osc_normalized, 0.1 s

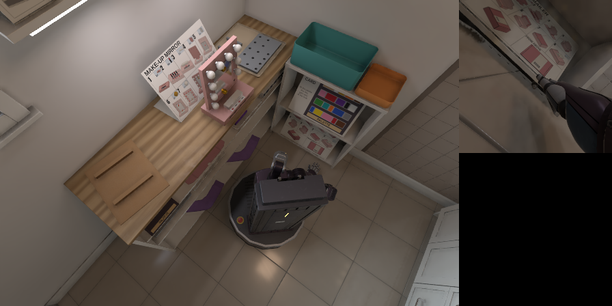R 281 -423 11, 39 -34 -86, 65 -56 51, 25, tips 47 87 63, 23 121 81, 3 128 85, -15 122 82, -33 102 74. Base. Camera -340 223 1817, 43 -1 -90, -9 -99 -4

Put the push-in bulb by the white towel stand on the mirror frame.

[0.000, 0.000, 0.000, 0.000, 0.000, 0.000, 0.39, 0.000, 0.000, 0.000, 0.000, 0.000, 0.000, 0.000, 0.000, 0.000, 0.000, 0.000, 0.000, 0.000, 0.000, 0.000, 0.041, -0.024, -0.014]
